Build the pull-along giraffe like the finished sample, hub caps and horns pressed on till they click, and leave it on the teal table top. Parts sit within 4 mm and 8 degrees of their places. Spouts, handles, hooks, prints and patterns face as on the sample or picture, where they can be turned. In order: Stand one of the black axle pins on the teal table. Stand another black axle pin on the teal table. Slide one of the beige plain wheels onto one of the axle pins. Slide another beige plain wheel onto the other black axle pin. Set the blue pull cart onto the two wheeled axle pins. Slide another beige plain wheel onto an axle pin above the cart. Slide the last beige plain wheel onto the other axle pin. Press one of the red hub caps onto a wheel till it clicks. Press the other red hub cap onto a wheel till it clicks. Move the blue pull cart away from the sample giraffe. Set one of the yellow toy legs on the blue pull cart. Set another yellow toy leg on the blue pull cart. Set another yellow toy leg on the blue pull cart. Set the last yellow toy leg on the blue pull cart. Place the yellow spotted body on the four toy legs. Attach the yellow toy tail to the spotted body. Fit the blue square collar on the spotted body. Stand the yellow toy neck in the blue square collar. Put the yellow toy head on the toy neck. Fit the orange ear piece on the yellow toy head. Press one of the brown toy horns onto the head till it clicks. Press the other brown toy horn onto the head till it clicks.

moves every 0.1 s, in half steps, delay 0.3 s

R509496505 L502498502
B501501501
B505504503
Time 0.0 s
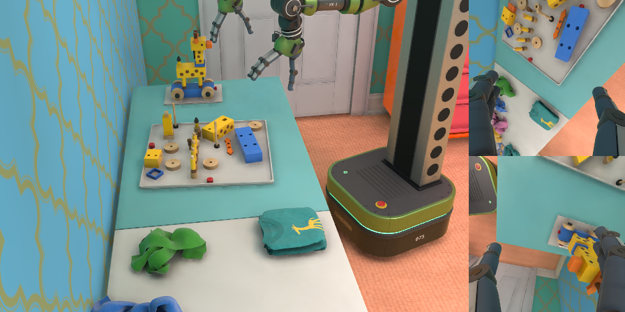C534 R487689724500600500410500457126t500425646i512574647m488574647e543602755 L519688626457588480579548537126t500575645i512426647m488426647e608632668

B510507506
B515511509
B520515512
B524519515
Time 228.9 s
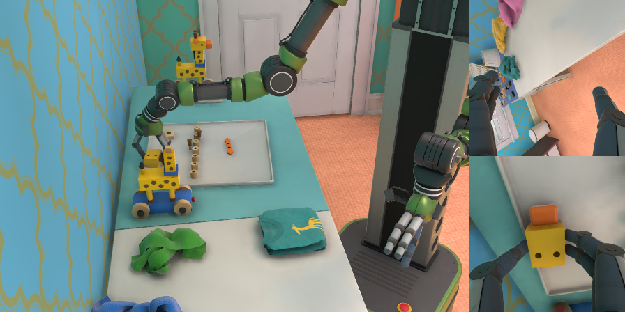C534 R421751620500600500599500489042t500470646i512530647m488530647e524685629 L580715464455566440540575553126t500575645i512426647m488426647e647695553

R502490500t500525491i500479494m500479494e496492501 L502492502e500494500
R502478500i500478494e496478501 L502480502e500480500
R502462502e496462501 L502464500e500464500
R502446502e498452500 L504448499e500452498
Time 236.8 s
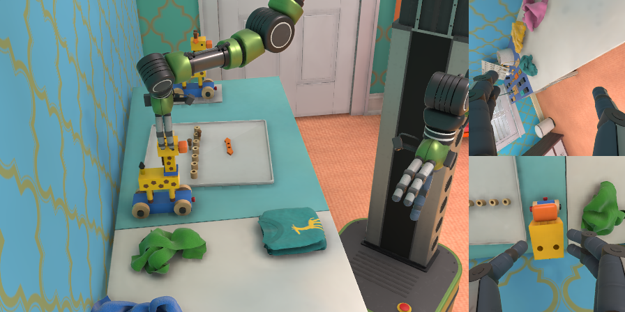C534 R445696564500600499508499400053t500465645i512535647m488535646e517637597 L580680464455566440540575553126t500575645i512426647m488426647e647660553

R541496571473522522500t500506499i500495499m500496499
R544512580477530522500t500501500i500497500m500498500
R545524584483536519500t500505499i500495499m500496499
R545536586486542516500t500513496i500489497m500489497
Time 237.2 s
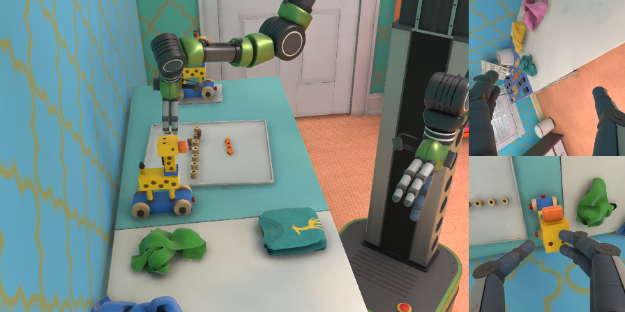C534 R449692572488598485501486401031t500476645i512524646m488524646e528649608 L580680464455566440540575553126t500575645i512426647m488426647e647660553

R543544587490544512500t500501500i500499500m500499500
R543550587493546509500t500507498i500494498m500494499
R541554585495546507500t500493503i500504502m500503502
R541558583497546505500
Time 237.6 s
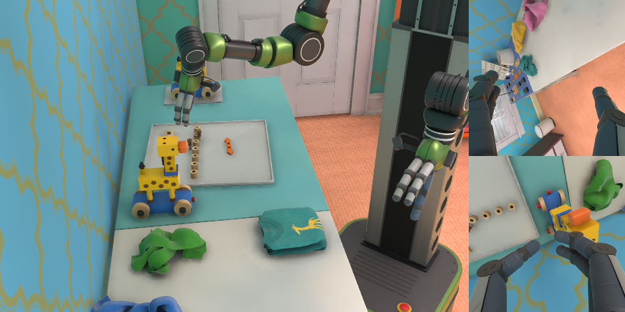C534 R456697587474595481480475405015t500485643i512516645m488517644e543657620 L580680464455566440540575553126t500575645i512426647m488426647e647660553

R538560581499546504500
R538562579498546502500m500502501
R536564578500546502500i500501500
R536564576500546500500
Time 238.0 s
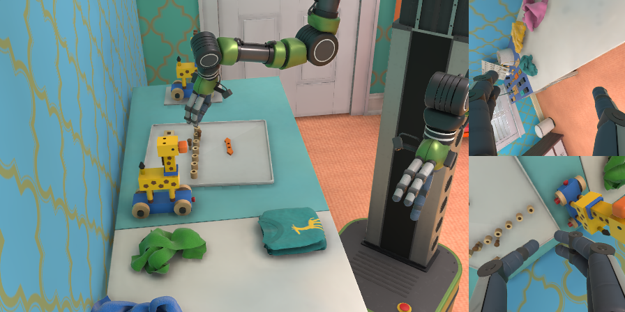C534 R463707602466593486456471415024t500479645i512520646m488520646e553661627 L580680464455566440540575553126t500575645i512426647m488426647e647660553

R535564574500546498500
R535564572497546496500
R535564572497546494500
R534564568497546490500
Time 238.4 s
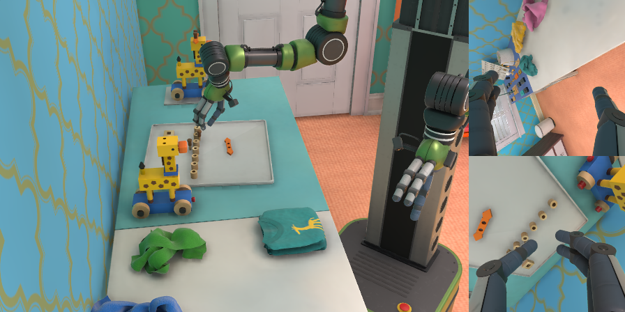C534 R469718615463593496434471430025t500478645i512520646m488521647e560662631 L580680464455566440540575553126t500575645i512426647m488426647e647660553

R532562566496546488500
R529560560496544484500
R529556556495542481500
R526550551492538475500
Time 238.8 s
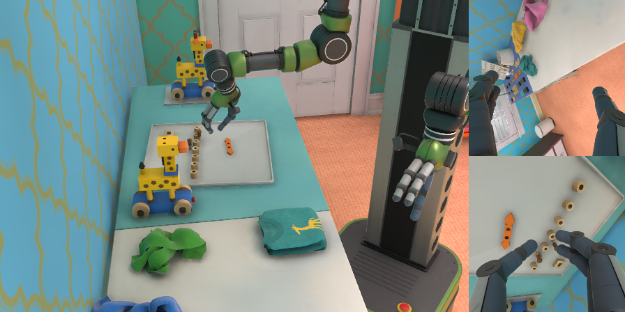C534 R475730627468595504416473452025t500478645i512520646m488521647e562662633 L580680464455566440540575553126t500575645i512426647m488426647e647660553

R525546547490534471500
R522542539487528468500
R521540533487522466500
R516536524490514473500
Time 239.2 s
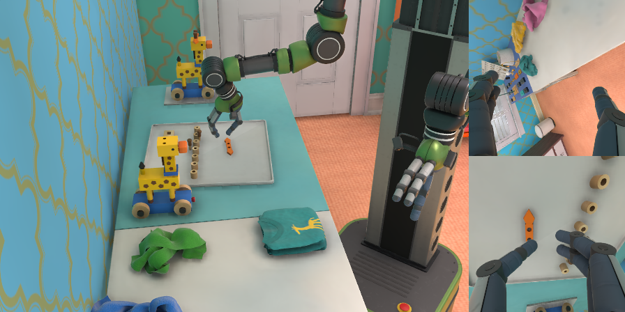C534 R479740637482598506405484474025t500478645i512520646m488521647e556661634 L580680464455566440540575553126t500575645i512426647m488426647e647660553

R510532513494508485500
R505522505
hold
hold
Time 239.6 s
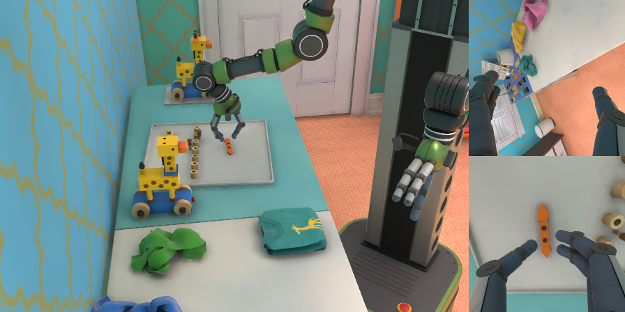C534 R482747641499600500401499485025t500478645i512520646m488521647e546659635 L580680464455566440540575553126t500575645i512426647m488426647e647660553

hold
hold
R504506499
R504514499
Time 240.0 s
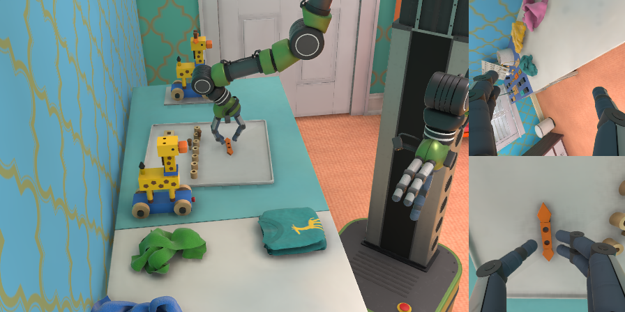C534 R483748641500600500401500486025t500478645i512520646m488521647e545659635 L580680464455566440540575553126t500575645i512426647m488426647e647660553

R504520499
R502522500t500504500i500496500m500495500
R502520500t500505500i500495500
R502516500t500505500i500495500m500494500
